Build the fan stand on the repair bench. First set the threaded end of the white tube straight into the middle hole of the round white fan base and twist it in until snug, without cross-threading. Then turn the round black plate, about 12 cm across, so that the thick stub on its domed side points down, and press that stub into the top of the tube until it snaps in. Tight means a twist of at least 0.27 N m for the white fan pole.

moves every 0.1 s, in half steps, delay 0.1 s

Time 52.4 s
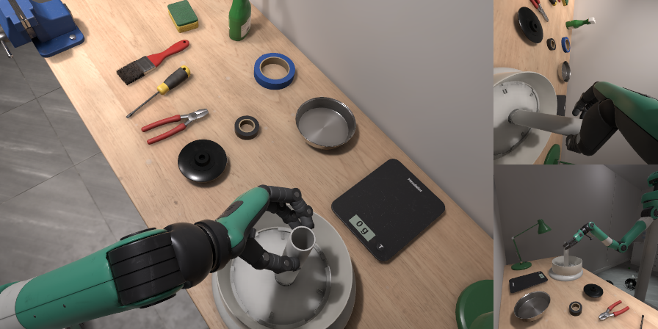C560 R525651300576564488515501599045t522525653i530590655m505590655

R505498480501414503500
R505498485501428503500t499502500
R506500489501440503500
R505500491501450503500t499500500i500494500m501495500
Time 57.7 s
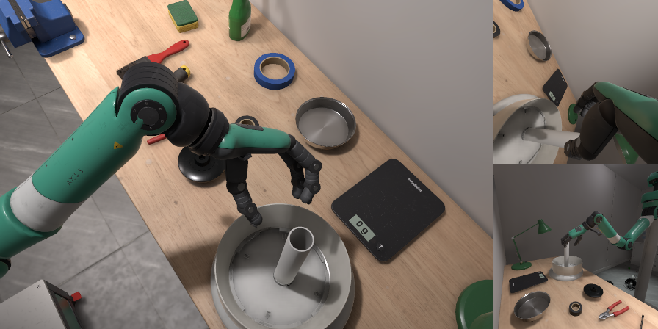C560 R517644316532578447585500552071t521512653i530603655m506604655

R480494527512494508500t500483500i500517500m500517500
R490498511507496504500t500485499i500514499m500515500
Ri500509499
R500500500
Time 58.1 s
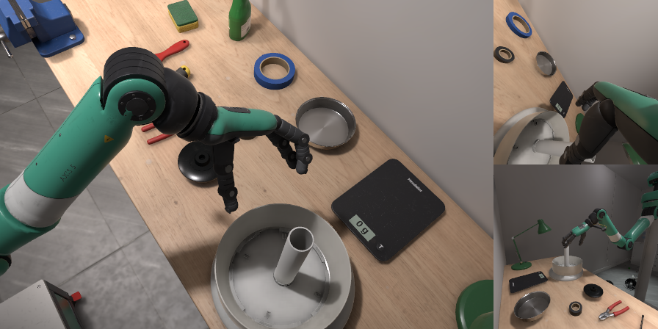C560 R512643323531585457582500558115t521490653i530626655m506626655

hold
hold
Ri499501500m500492500
Ri496501499m500464494
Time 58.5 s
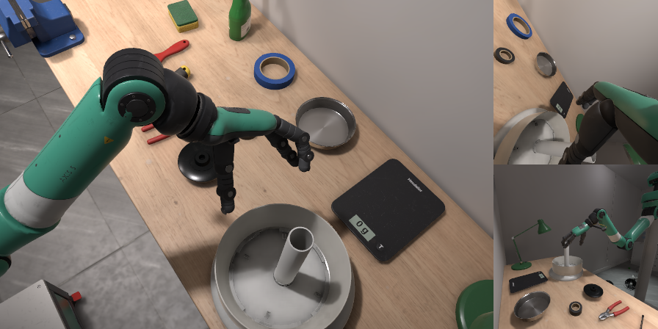C560 R512643323531585457582500558119t521487652i530628654m506630655

Ri493501499m501436470
Ri493501499m502439450
Rm502465449
hold
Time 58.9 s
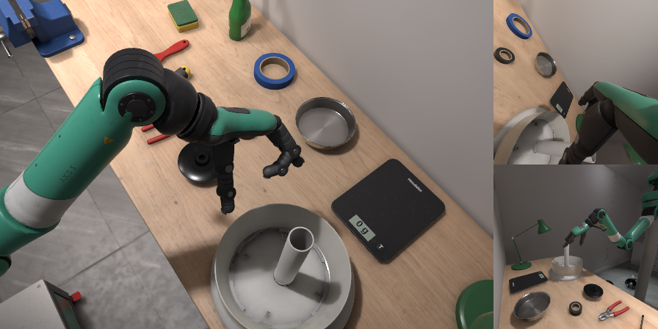C560 R512643323531585457582500557088t521487652i522630653m507560615

hold
Rm501499496
R499502502
R495508509502500501500
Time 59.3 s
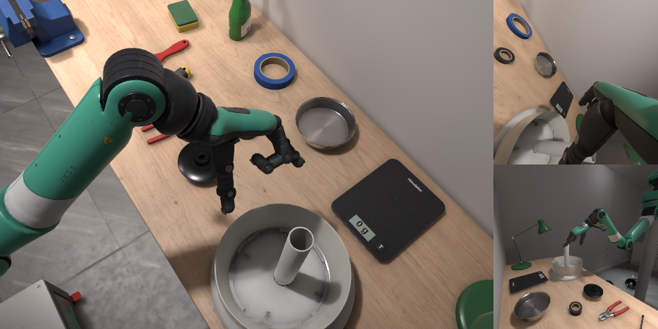C560 R512643323531585457582500557085t521487652i521630653m508554594

R485516518503500503500m500500499
R473526535505500504500
R462538550509500505500
R457544559510500508500
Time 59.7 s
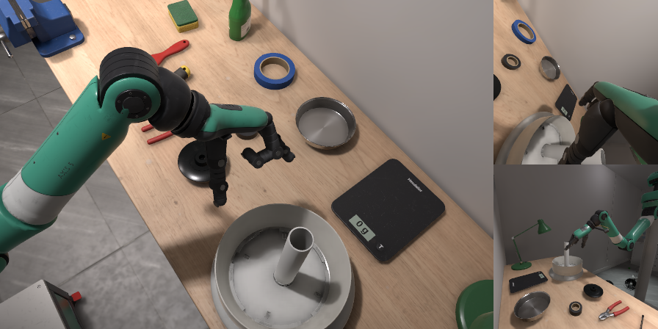C560 R508648329529587460582500557085t521487652i521630653m509554593

R454548562510500508500
R454548562510500508500
R454548562512500508500
R455550559510500508500
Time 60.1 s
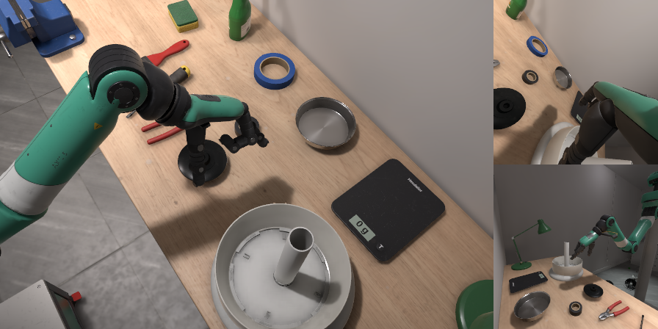C560 R498658343524591467582500557085t521487652i521630653m509554593

R459552554508500507500
R463556547
R469558540504500501500
R473560537
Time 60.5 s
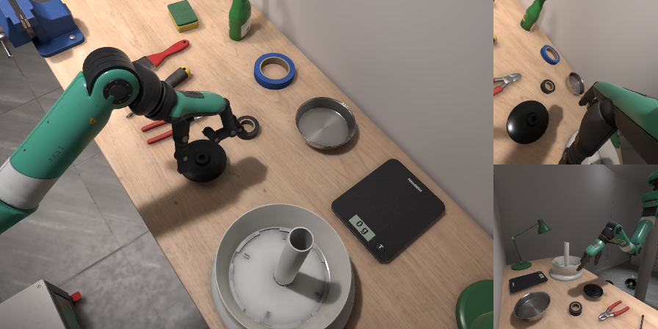C560 R489671355520594471582500557085t521487652i521630653m509554593

R475560536
R476558532
R478552528
R482538521
